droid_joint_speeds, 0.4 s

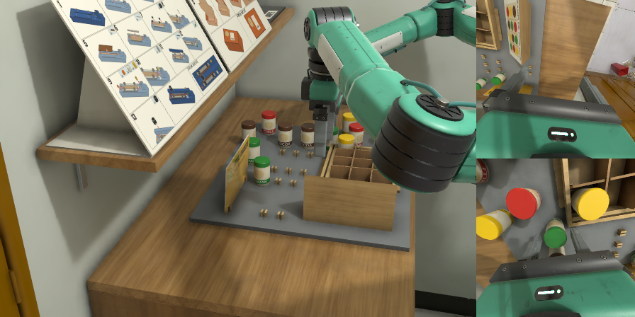R joints 97 58 -108 101 -89 77 -138, 586 -355 73, 1 0 -100, 0 100 0, 60. L joints 107 39 -89 105 -75 98 -112, 542 154 280, 0 0 -100, 0 100 0, 110. Torso joints 641. Base. Camera 425 1141 723, 25 -86 -44, -96 -27 -2

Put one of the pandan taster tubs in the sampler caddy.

[0.02, 0.00, 0.01, 0.00, 0.02, 0.03, 0.00, 0.65, 0.00, 0.00, 0.00, 0.00, 0.00, 0.00, 0.00, 0.00, 0.000, 0.000, 0.000, 0.000]
